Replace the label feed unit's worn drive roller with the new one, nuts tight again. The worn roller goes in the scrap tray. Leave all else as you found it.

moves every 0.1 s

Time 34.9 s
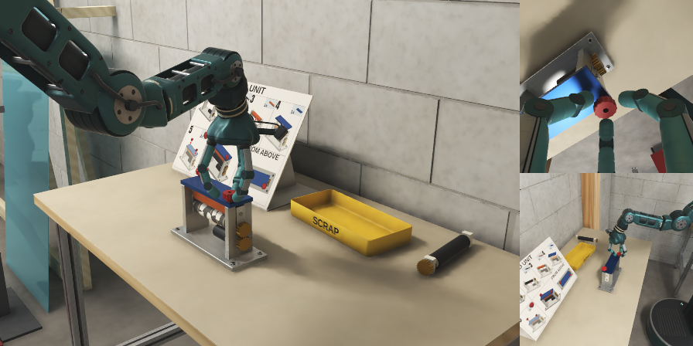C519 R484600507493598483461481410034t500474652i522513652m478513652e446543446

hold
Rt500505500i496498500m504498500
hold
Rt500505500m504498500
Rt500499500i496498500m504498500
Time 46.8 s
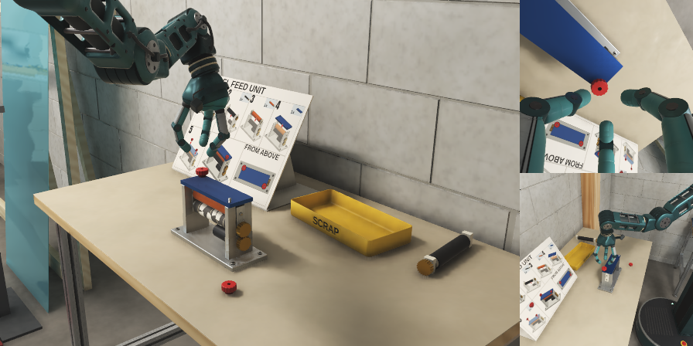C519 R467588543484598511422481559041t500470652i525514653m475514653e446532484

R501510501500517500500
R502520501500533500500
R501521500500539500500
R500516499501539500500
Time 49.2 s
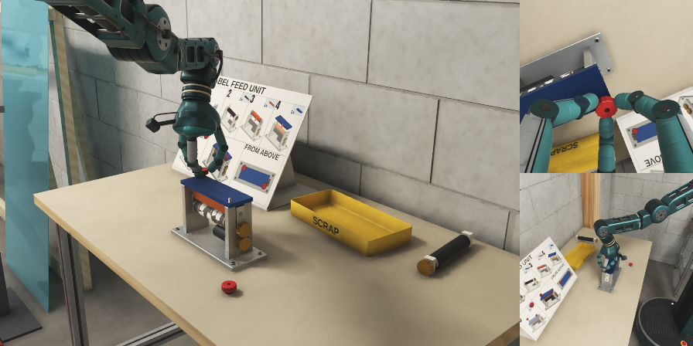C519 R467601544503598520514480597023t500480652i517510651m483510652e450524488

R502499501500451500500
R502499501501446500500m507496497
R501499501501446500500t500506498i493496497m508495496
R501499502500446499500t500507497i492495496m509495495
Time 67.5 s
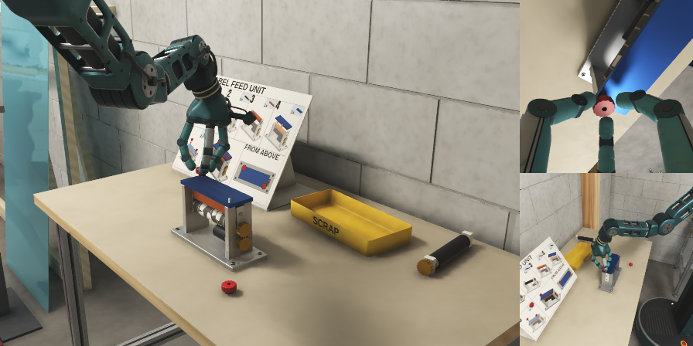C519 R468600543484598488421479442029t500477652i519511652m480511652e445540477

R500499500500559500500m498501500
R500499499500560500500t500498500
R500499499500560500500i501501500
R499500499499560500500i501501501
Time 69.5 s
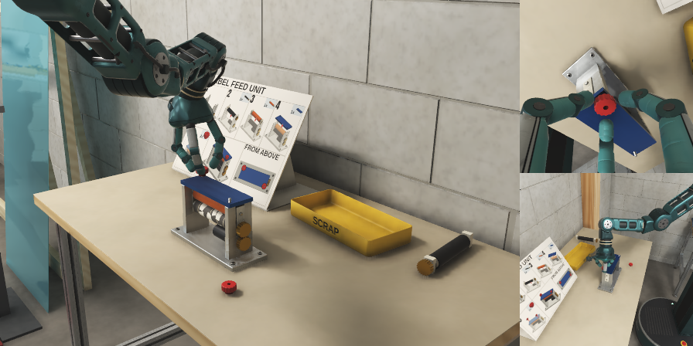C519 R468599544517598488579479443035t500474652i522513653m478513652e450537479

R501501501501560500500
R500502501501560500500
R501501500500560500500
R501501500500546500500
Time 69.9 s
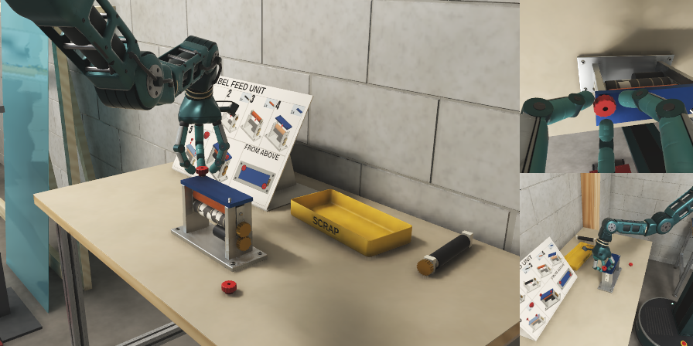C519 R468600544503598480517480404035t500474652i522513653m478513652e448541476

R500500501501523499500
hold
R499500499500501500500
hold
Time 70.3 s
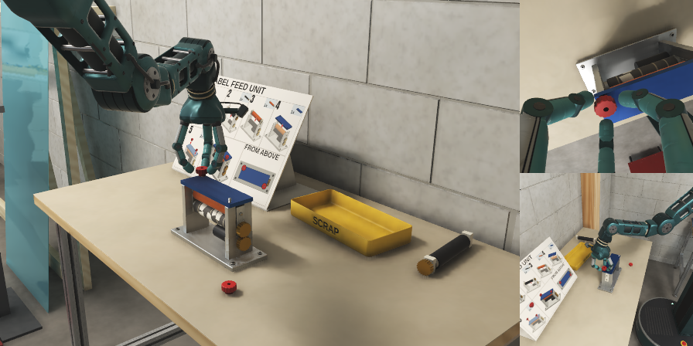C519 R468600544497598480486480403035t500474652i522513653m478513652e447542475

hold
R500500500t500504501i495497500m504498501
hold
Rt500504500i495497500m504498500
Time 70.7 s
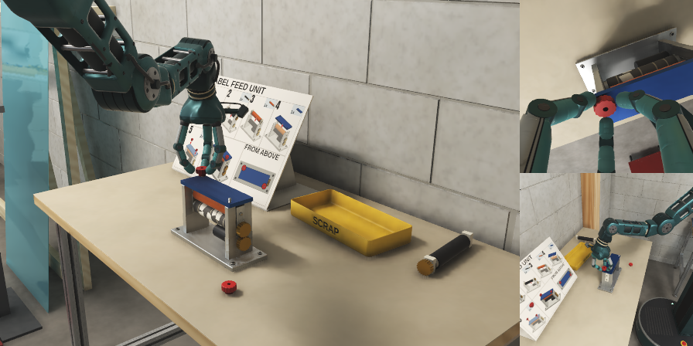C519 R468600544497598480486480403028t500477653i518511653m480511653e447542475

Ri498499499
Rt500505498i495497497m505497497
Rt500506497i493496496m507496496
R500500500500492500500t500504498i496498498m504498498
R499500500500480500500t500504498i495497498m504498498
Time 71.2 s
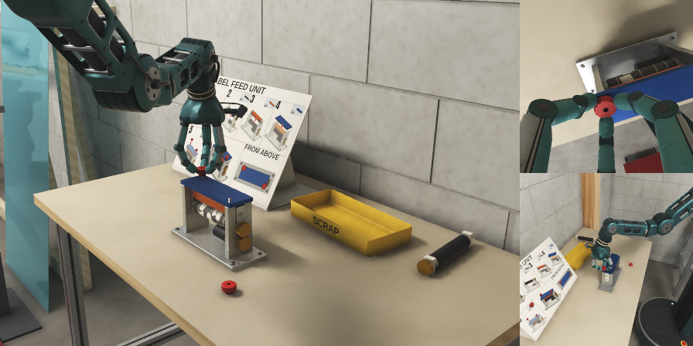C519 R468600544499598480494480402024t500479652i517510652m483510651e447542475

R499499499500465500500t500505498m505497498
R498499499500451500500i494496497
R498500499500443500500t500506498i493496497m505497498
R499500499500440500500t500507497i492495496m506497497
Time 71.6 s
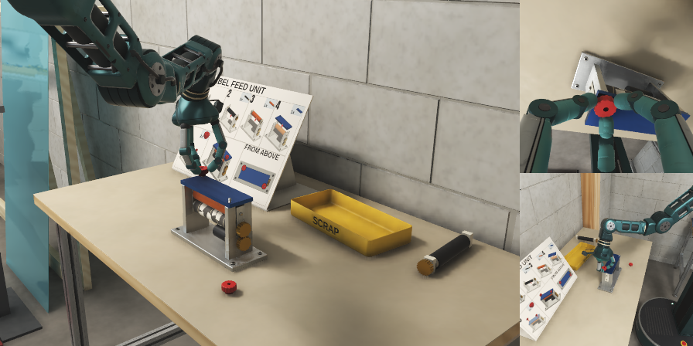C519 R467600544513598484560480423023t500479652i517510652m483510651e449540476

R499500498500440500500t500507497i491494496m507496497
R499499498499440500500t500508497i490494495
R499500498499440500500m507496497
R500500498499439501500
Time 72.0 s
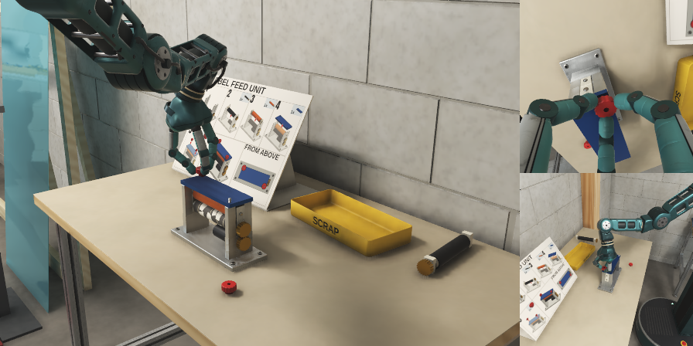C519 R467600544521598500598479497022t500480652i517510652m484509651e451534481

R500499498500440501500
R500499498500440500500
R501500498499440500500
R501500498499441500500
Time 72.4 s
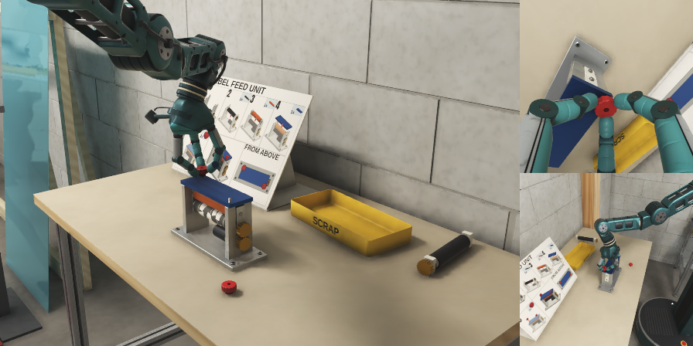C519 R467600544513598516564480574022t500480652i517510652m484509651e451527486

R501500498500440500500
R501500499500440500500
R501500499500440499500
R501500499500440499500
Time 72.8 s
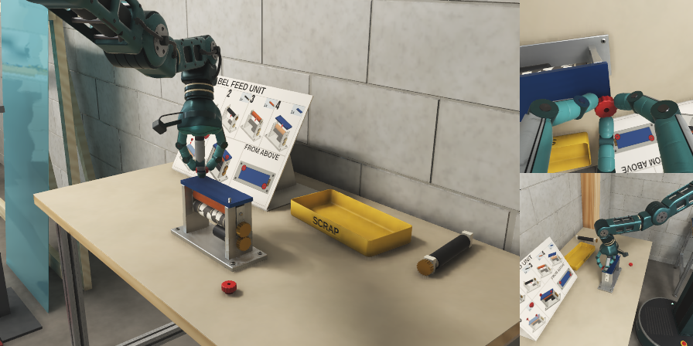C519 R468600544496598521484479596022t500480652i517510652m483510651e449526487

R501500500500440499500t500506497m508496496
R501500500500440499500
R501500501500440499500
R501500501500440500500
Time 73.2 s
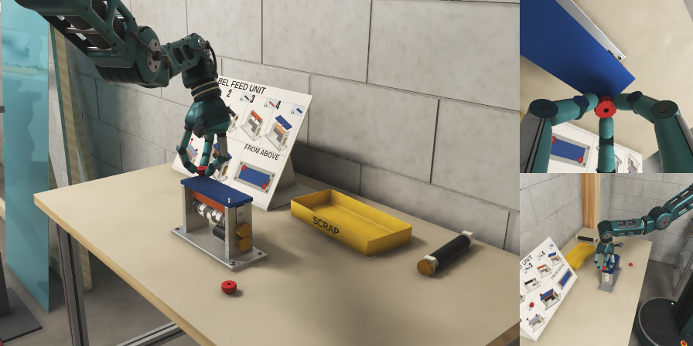C519 R468600544482598510416480550022t500480651i516509652m483510651e446532484

R501500501501439500500
R501500501501439500500
R500500502501440500500
R499501502501440500500
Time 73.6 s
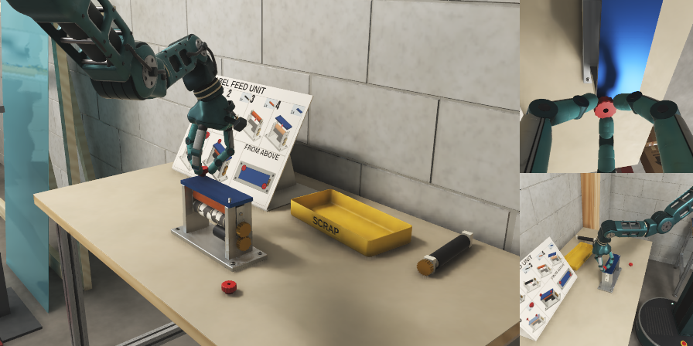C519 R468600544481598491408479466022t500480651i516509651m483510651e445538479

R499501501502440500500
R499500501502439501500
R499501502501452501500
R500501501501476501500i492495496m509496496
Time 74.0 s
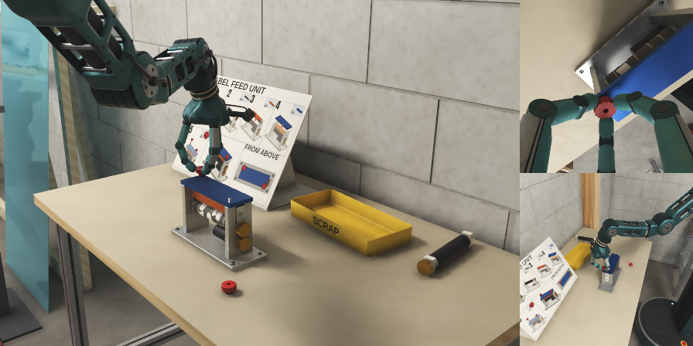C519 R468600544492598480455479413022t500480651i516509651m483510651e446541476

hold
hold
hold
R500500500t500503499i496497498m504498498
R500499500501503500500t500499500i499500500m501500500
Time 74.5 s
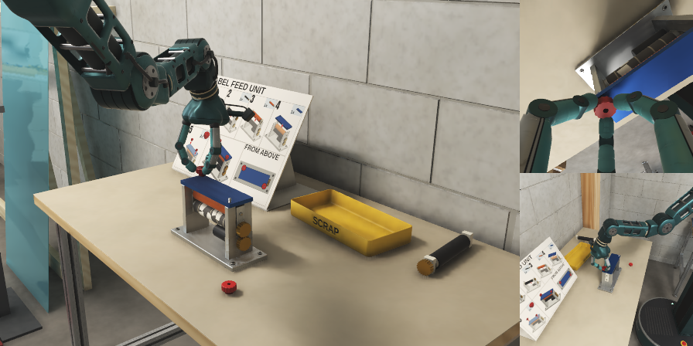C519 R468600544491598481457479412022t500479651i516509651m483510651e446541476

R500500500501514500500i501500500m499500500
R500500500500527500500t500499500i501501500m499501500
R500500499500543501500t500498500i502501500m498501500
R501499500500554500500
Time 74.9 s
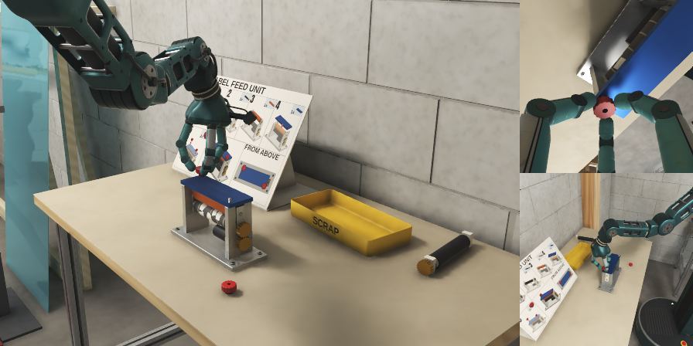C519 R468600543485598486428479434027t500477652i517510652m481511651e445541476

R501499500500559500500
R500499500500560500500
R500499499500560500500i502501500
R499499499500559499500i503502500m499501500
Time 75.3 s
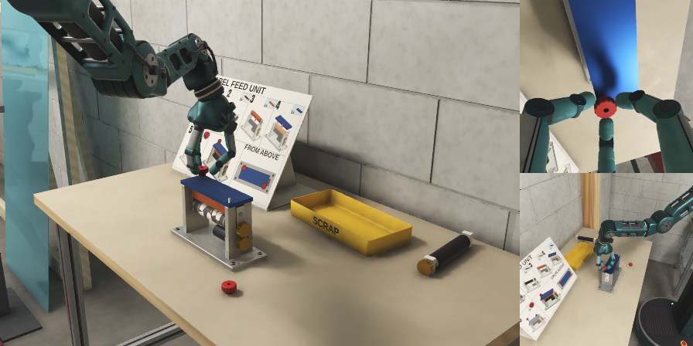C519 R468600544479598503403479513029t500476652i519511652m480511651e445536480

R499499499499560500500t500499500
R499500499499560500500t500499501m498501501
R500499499500560500500t500499501
R499500499500560500500i501501501
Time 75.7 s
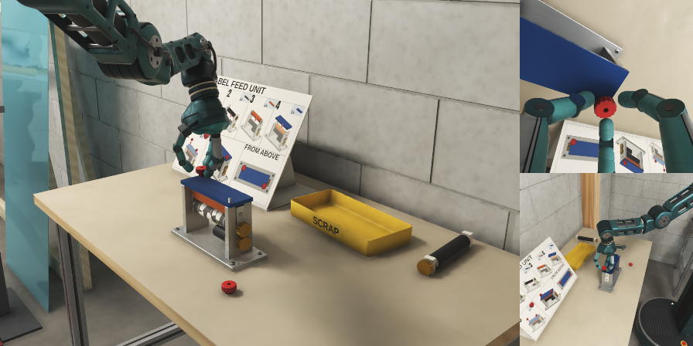C519 R467600544489598518448479583033t500475652i521512652m479512652e447530485

R499499500500560500500t500499500
R499500500500560500500
R499500500500560501500
R500500500500560501500
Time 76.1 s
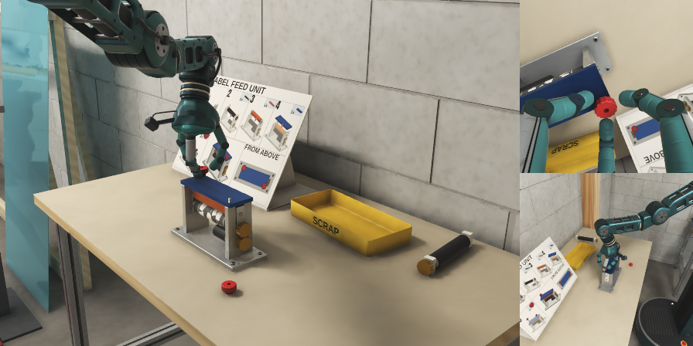C519 R467600544507598520531479593035t500474652i523513653m478513652e450526487

R500499501500560501500
R500500501500560500500
R500500501500560500500
R500500501500560500500
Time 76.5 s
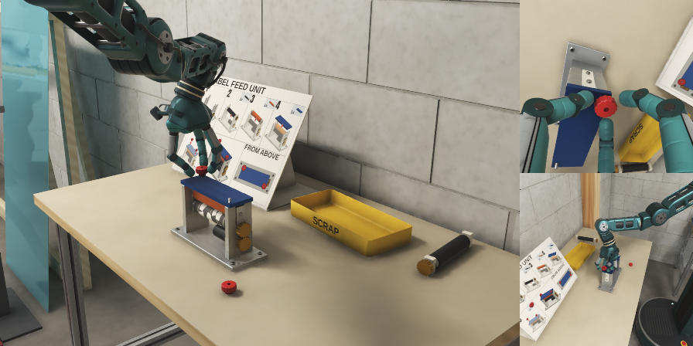C519 R467600544520598507591479535035t500474652i523513653m478513652e451529484

R500500501501560501500
R500500501501560500500
R501501500500560500500
R501501500500560500500
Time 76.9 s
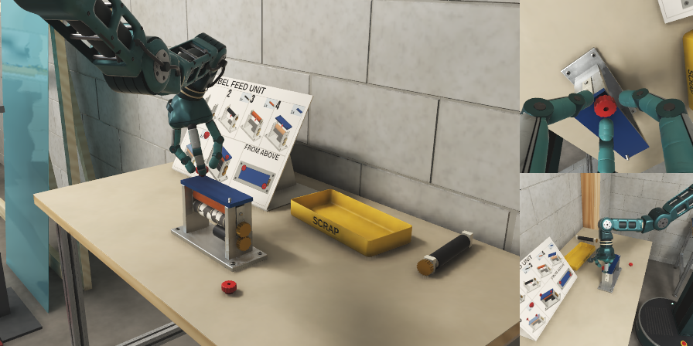C519 R467600544518598490585479452035t500474652i523513653m478513652e450536479

R501501500501560500500
R500501501501560500500
R501501500500560500500
R501501500500556500500
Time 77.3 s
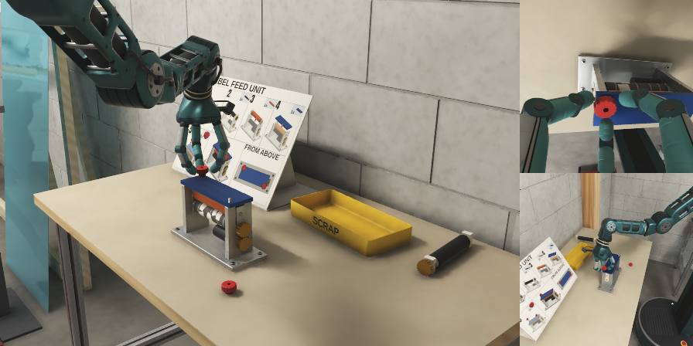C519 R468600544503598479517479404035t500474652i523513653m478513652e448540476

R500501501501535500500
R500500501501513499500
hold
hold
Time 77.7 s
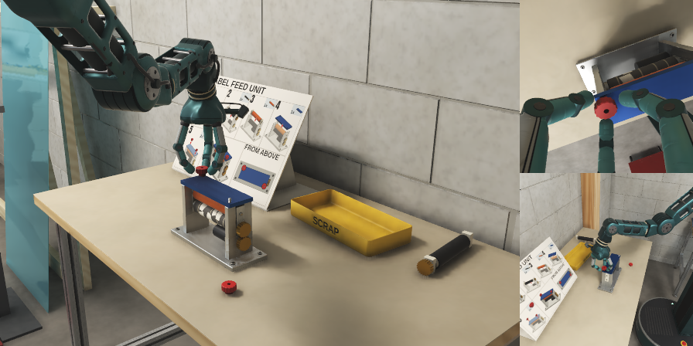C519 R468600544497598480486480403035t500474652i523513653m478513652e447541475

hold
hold
R499501500
hold
R500501500
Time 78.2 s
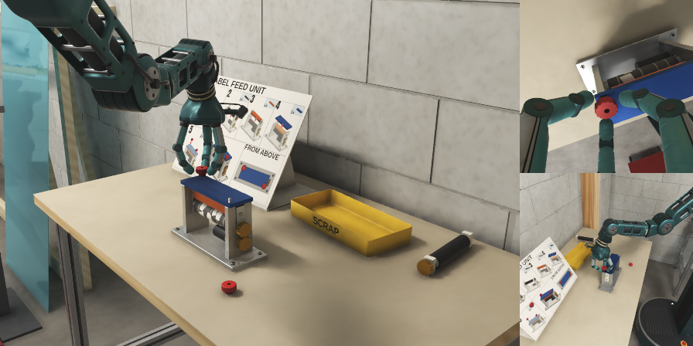C519 R467600544498598480486480403035t500474652i523513653m478513652e447541475

hold
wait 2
Rt500505500i495497500m504498500
hold
Rt500505500i495497500m504497500
